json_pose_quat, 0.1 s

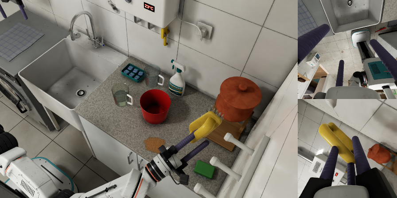R 442 -936 647, 88 -35 31, -25 -92 -31, 39. L 614 240 503, 0 0 -100, 0 -100 0, 116. Camera 55 -1015 1344, 48 33 -81, 58 -82 0
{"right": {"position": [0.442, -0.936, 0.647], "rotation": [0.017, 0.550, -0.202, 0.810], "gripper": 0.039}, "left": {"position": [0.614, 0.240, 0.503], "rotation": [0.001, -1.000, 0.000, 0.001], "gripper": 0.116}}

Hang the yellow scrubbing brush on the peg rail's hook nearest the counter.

{"right": {"position": [0.433, -0.939, 0.677], "rotation": [0.014, 0.509, -0.215, 0.833], "gripper": 0.030}, "left": {"position": [0.614, 0.239, 0.503], "rotation": [0.000, -1.000, 0.000, 0.000]}}
